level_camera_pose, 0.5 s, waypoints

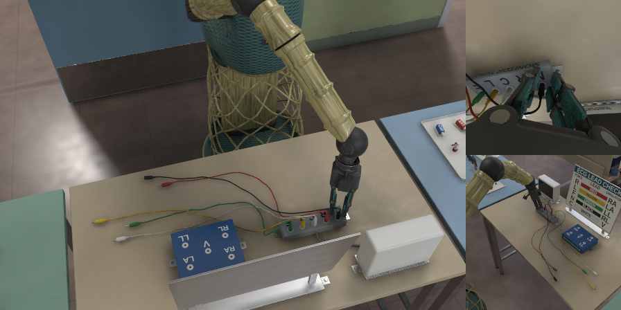R 291 1217 797, -5 96 -28, 97 -2 -25, 22. Camera 1275, -2 77 64, 100 3 0
R573804449495596472597498475022

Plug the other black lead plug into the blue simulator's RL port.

R571800450495596472597498475022
